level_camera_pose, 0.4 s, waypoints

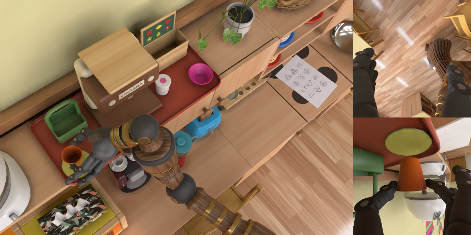R -209 970 335, -82 56 -13, 15 0 -99, 47, tips 0 -34 145, 23 77 145, 0 30 146, -23 77 145. L 45 938 -629, 0 100 0, 11 0 99, 126, tips 0 76 145, 23 -74 147, 0 -74 147, -23 -74 147. Camera 1061, 7 90 43, 100 -8 0
R448743334418556487515500401047t500500500i500500500m500500500r500500500 L511734093500600500511500599126t500500500i500500500m500500500r500500500

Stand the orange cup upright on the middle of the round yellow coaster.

R448745334418555487516500401032t500509498m500488497
